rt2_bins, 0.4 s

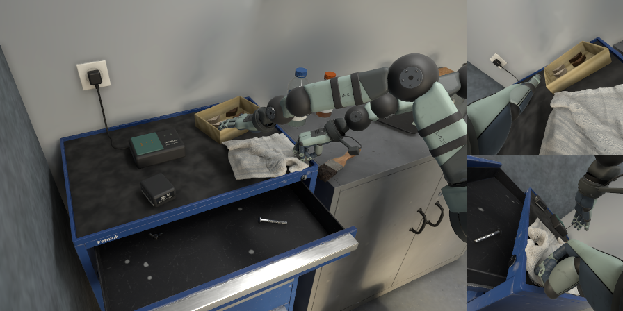R 536 259 134, 15 21 -97, 54 80 26, 0, tips 18 37 67, 16 31 101, 5 36 62, -8 34 56. L 632 383 202, 19 -13 -97, -90 -42 -12, 24, tips 46 -87 63, 22 -119 84, 4 -129 86, -15 -122 81. Camera -87 864 806, 68 -41 -61, -51 -86 0

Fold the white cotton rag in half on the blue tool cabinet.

0 128 128 126 128 128 128 255 128 128 128 128 130 129 128 128 128 128 128 128 141 95 107 94 123 141 178 128 128 128 128 128 128 128 128 128 128 128 128
